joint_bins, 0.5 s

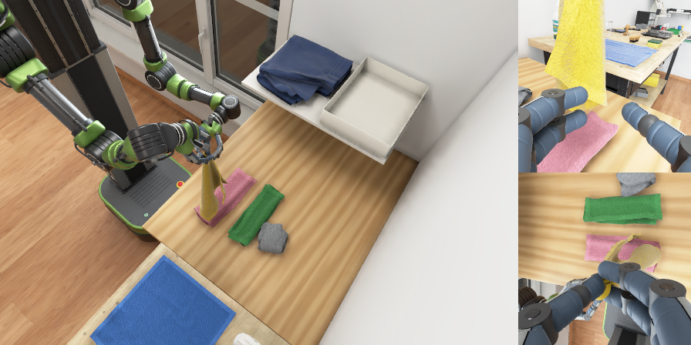R joints -6 43 98 65 -109 122, 637 -20 425, 19 35 -92, 22 -93 -31, 0, tips 0 -6 145, 12 3 147, -12 3 146. L joints 12 -2 97 85 -106 8, 518 78 195, 59 -80 -15, -81 -59 0, 30, tips 0 24 146, 12 -23 146, -12 -22 147. Torso joints 672. Base. Camera 1077 -370 1241, -30 43 -85, 77 64 5

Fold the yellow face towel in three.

129 119 140 134 130 92 0 128 128 128 128 128 128 128 128 128 128 128 128 128 128 128 60 128 128 128 128 128 128 128 128 128 128 128 128 128
